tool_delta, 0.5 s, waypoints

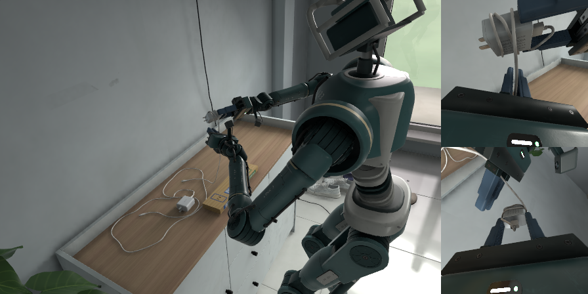R -46 500 1112, -89 0 -45, 33 -69 -65, 45. L -81 568 1109, -44 -2 90, 81 42 40, 7. Base. Camera 809, -4 50 86, 100 8 0

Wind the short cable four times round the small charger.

R500500500500500633461 L500501508500501505501
